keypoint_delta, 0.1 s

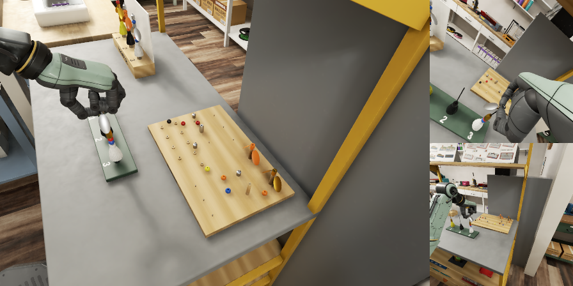R -223 394 459, 6 100 2, 89 -6 45, 0, tips 23 41 128, 25 66 131, 8 54 76, -14 52 68. Base. Camera 570, 4 72 70, 100 -6 0

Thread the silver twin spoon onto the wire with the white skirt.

R501502500502501503494501499t500504498i501495497m500499501r500500500 B500500500
